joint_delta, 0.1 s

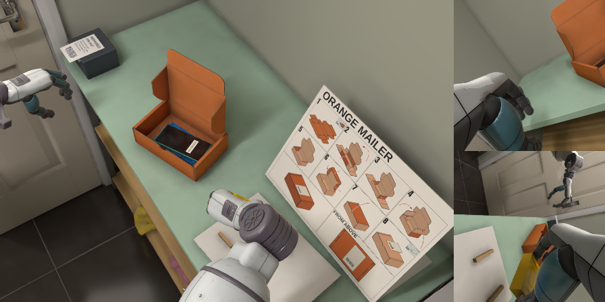R joints 30 44 -18 88 90 -69 -112, 696 -329 913, 59 16 -79, -26 97 0, 46, tips 21 13 153, 22 103 154, 8 55 79. L joints 7 35 -17 122 -1 -60 41, 597 259 898, 34 3 -94, -94 -7 -34, 45, tips 21 -25 153, 30 -90 154, 6 -91 155. Torso joints 564. Base. Camera 259 -704 1932, 42 40 -81, 69 -73 0

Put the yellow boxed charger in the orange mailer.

R478500500562436560615485t501511499i501490499m500500500 L500500500500500500500499t500501500i500500500m500499500 B500500500
